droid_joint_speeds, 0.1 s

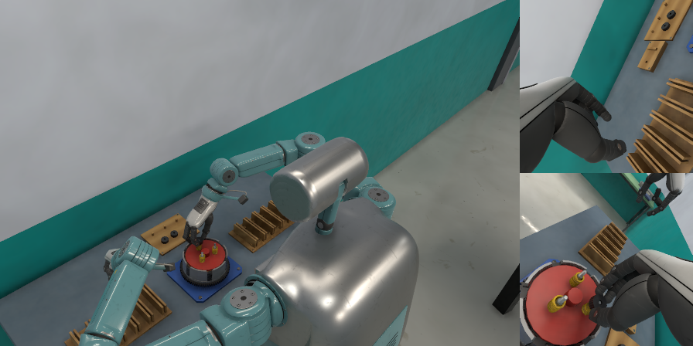R joints 97 22 -94 95 102 -50 -24, 461 32 130, 1 1 -100, -1 100 1, 18, tips 15 29 125, 24 63 125, 6 62 126. L joints 84 82 -66 138 61 -78 37, 429 333 203, 7 26 -96, -97 25 0, 21, tips 15 -22 125, 15 -72 126, 6 -43 74. Torso joints 280. Base. Camera -261 653 1142, 50 -61 -62, -72 -69 9

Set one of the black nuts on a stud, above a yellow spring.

[0.00, 0.00, 0.00, 0.00, 0.00, 0.00, 0.00, 0.76, -0.001, -0.016, 0.001, 0.001, 0.015, 0.001, 0.000, 0.014, 0.001, 0.00, 0.00, 0.00, 0.00, 0.00, 0.00, 0.00, 0.79, 0.000, 0.000, 0.000, 0.000, 0.000, 0.000, 0.000, 0.000, 0.000, 0.000, 0.000, 0.000, 0.00]
